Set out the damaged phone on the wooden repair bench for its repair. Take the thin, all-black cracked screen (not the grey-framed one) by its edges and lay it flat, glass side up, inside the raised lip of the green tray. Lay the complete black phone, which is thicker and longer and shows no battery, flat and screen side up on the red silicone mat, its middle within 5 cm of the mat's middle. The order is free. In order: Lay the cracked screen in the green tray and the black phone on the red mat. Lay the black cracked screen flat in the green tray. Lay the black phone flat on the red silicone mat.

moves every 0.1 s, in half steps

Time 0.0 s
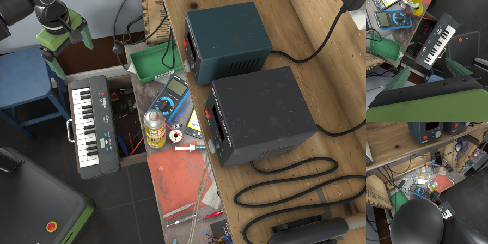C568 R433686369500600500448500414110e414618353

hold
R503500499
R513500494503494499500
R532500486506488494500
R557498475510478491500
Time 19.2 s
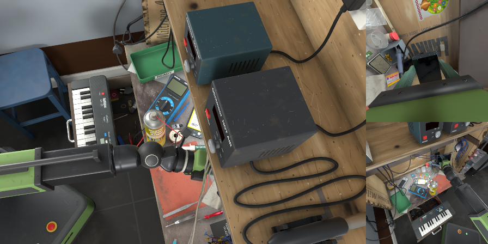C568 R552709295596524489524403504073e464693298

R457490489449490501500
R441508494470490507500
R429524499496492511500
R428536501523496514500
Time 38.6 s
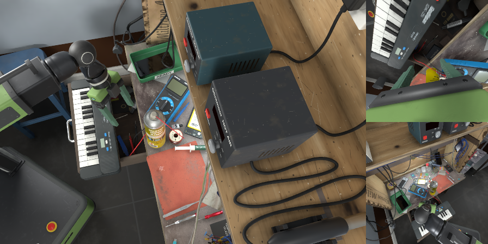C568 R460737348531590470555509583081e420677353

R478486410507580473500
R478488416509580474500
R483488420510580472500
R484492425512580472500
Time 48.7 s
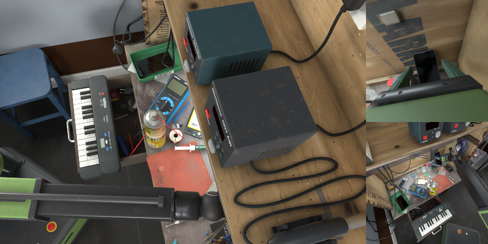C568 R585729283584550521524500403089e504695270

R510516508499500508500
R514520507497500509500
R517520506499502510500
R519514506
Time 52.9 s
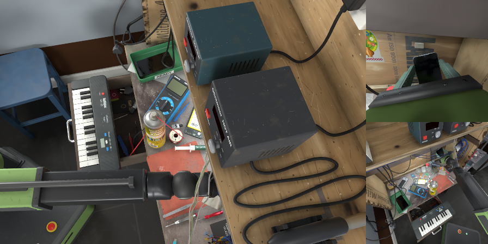C568 R576708288598519506513464408076e486695283

R481506544445494500500
R474510533444496502500
R469514529446496505500
R461512521446498505500
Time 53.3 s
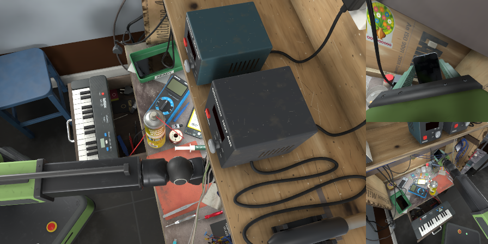C568 R573709294598521503516439423076e482695291

R453510513446498505500
R447502505444498502500
R442500503444496502500
R439498500444494502500
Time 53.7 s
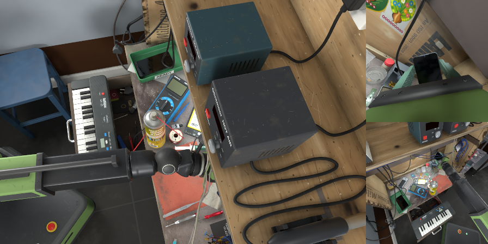C568 R565711297597523497518417447076e473695296

R433500504446490503500
R426500506446488503500
R417504507452486505500
R409518513471486509500
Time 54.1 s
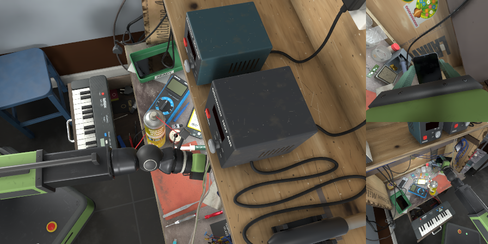C568 R553711298597523495522405478076e461695297

R405528518495488513500
R418534525520490515500
R432532525539494516500
R445532525549496517500
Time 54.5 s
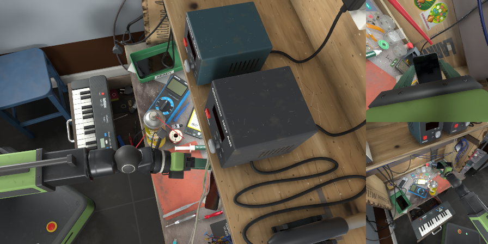C568 R536716301595531503531407478076e447695296

R447534524552498520500
R450530523552498520500
R450530523552498522500
R450524521550498521500
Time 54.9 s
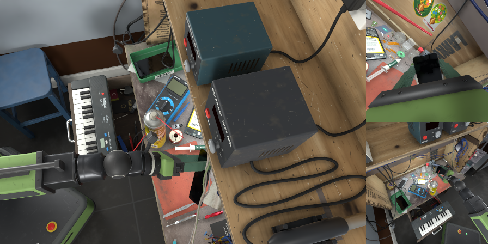C568 R527721305591539515541423451076e441695292

R453524520545498522500
R463514515535498516500
R475510511523498512500
R488504504513500506500
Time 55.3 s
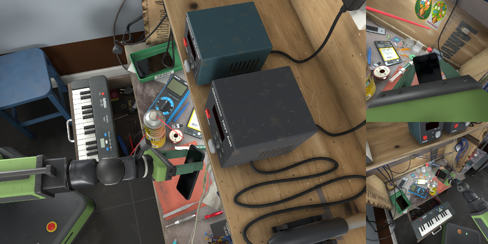C568 R520725308587543525548440436076e437695289

hold
hold
hold
R500498500
R500490500e499490502
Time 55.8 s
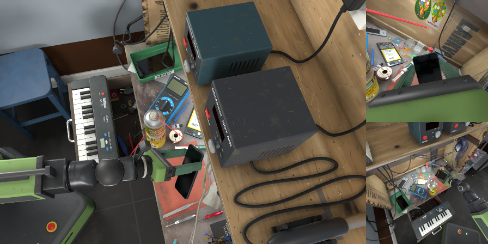C568 R519725309586544526549443434076e437695288

R500474500e500474500
R500454500e498458499
R498438499e496448499
R498432499e494444498
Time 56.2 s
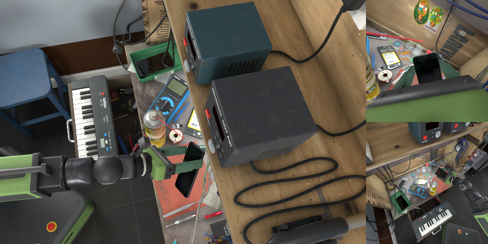C568 R519717309586543526549442434076e437689288

R500434500e496444499
R500442500e500444500
R500460500e504454501
R500478500
